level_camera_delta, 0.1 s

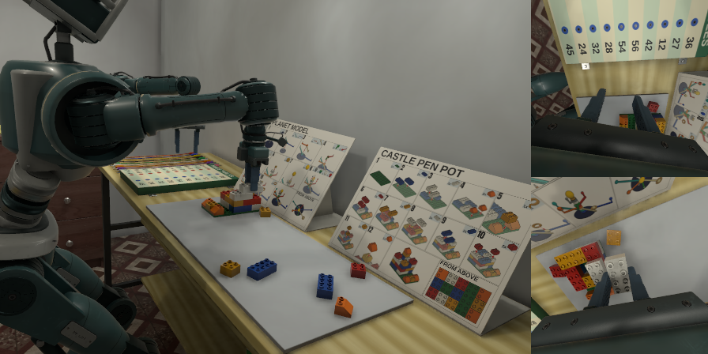R -17 330 1128, 0 100 0, 44 0 -90, 30. L -245 278 1317, 0 100 0, 96 0 29, 48. Base. Camera 441, 2 26 97, 100 -8 0

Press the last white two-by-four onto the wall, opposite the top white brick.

R484501548500495500470 L500500500 B500500500
